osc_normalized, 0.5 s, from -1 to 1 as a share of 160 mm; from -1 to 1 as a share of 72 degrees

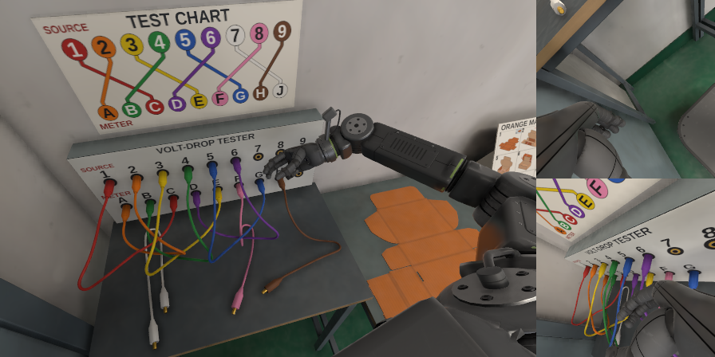R 470 -218 1169, -33 93 -14, 82 22 -53, 29, tips 12 18 105, 20 60 105, 6 61 105, -8 34 55, -18 32 50. L 123 222 793, -34 7 -94, -94 4 34, 81, tips 13 10 103, 18 -89 104, 3 -90 105, -11 -90 102, -24 -88 86. Base. Head -26 47. Camera 123 -36 1574, 61 -30 -73, -43 -90 0

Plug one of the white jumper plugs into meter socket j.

[-0.396, 0.756, -0.114, -0.089, -0.370, 0.328, 0.26, 0.000, 0.000, 0.000, 0.000, 0.000, 0.000, 0.000, 0.000, 0.000, 0.000, 0.000, 0.000, 0.000, 0.000, 0.000, 0.000, 0.000, 0.000, 0.000, 0.000, 0.000, -1.00, 0.000, 0.000, 0.000, 0.000, 0.000, 0.000, 0.000, 0.000, 0.000, 0.000, 0.000, 0.000, 0.000, 0.000, 0.000, 0.000, 0.000, 0.000, 0.000, 0.000]
